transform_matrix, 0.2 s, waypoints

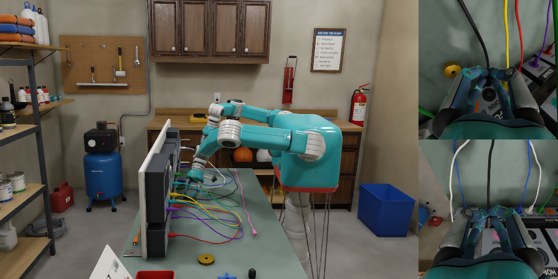R 487 -156 181, 25 2 -97, 61 77 18, 7, tips 0 -6 121, 9 0 123, 0 14 123, -14 0 124. L 530 178 39, 19 57 -80, -75 61 26, 10, tips 0 9 122, 9 0 122, 0 -14 123, -15 0 123. Base. Camera 363 1468 626, 6 -97 -24, -100 -7 2
right matrix: -0.749 0.613 0.253 0.487 0.637 0.770 0.020 -0.156 -0.182 0.176 -0.967 0.181; gripper: 0.007; thumb: 0.000 -0.006 0.121; index: 0.009 0.000 0.123; middle: 0.000 0.014 0.123; ring: -0.014 0.000 0.124
left matrix: -0.630 -0.753 0.190 0.530 -0.552 0.606 0.573 0.178 -0.546 0.256 -0.798 0.039; gripper: 0.010; thumb: 0.000 0.009 0.122; index: 0.009 0.000 0.122; middle: 0.000 -0.014 0.123; ring: -0.015 0.000 0.123
base: 0.000 0.000 0.000

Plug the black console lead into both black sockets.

right matrix: -0.748 0.613 0.253 0.488 0.638 0.770 0.021 -0.156 -0.183 0.177 -0.967 0.180; gripper: 0.000; thumb: 0.000 0.007 0.112; index: -0.015 0.000 0.105; middle: 0.000 -0.012 0.106; ring: 0.013 0.000 0.106
left matrix: -0.630 -0.753 0.189 0.530 -0.552 0.606 0.573 0.180 -0.546 0.257 -0.797 0.038; gripper: 0.000; thumb: 0.000 -0.006 0.112; index: -0.014 0.000 0.105; middle: 0.000 0.012 0.106; ring: 0.012 0.000 0.106
